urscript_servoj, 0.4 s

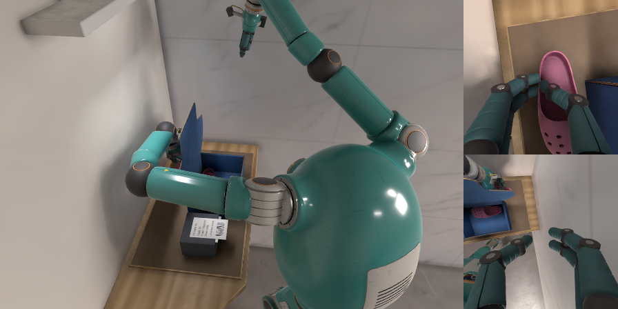R joints 150 -4 110 24 -91 -109 51, 538 31 497, 33 4 -94, 75 -61 24, 25, tips 0 -22 145, 12 21 146, -12 21 146. L joints 78 72 -71 88 -87 56 -103, 586 293 51, 31 -24 -92, -69 -72 -5, 0, tips 0 5 144, 12 -8 146, -12 -8 146. Torso joints 468. Base. Camera -372 525 901, 68 -33 -65, -44 -90 0
servoj([2.6213, -0.0704, 1.9166, 0.4247, -1.5949, -1.9039, 0.8900]) # right
rq_move(204) # right
set_thumb([0.000, -0.022, 0.145]) # right
set_index([0.012, 0.021, 0.146]) # right
set_middle([-0.012, 0.021, 0.146]) # right
servoj([1.3620, 1.2538, -1.2455, 1.5280, -1.5153, 0.9791, -1.7899]) # left
rq_move(255) # left
set_thumb([0.000, 0.005, 0.144]) # left
set_index([0.012, -0.008, 0.146]) # left
set_middle([-0.012, -0.008, 0.146]) # left
set_torso([0.468])
set_base([0.000, 0.000, 0.0000])

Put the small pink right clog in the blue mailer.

rq_move(203) # right
set_thumb([0.000, -0.023, 0.145]) # right
servoj([1.4649, 1.3172, -1.1809, 1.5465, -1.4327, 1.1318, -1.7974]) # left
set_thumb([0.000, -0.022, 0.126]) # left
set_index([0.012, 0.013, 0.134]) # left
set_middle([-0.012, 0.013, 0.135]) # left
set_base([0.000, 0.000, -0.0003])
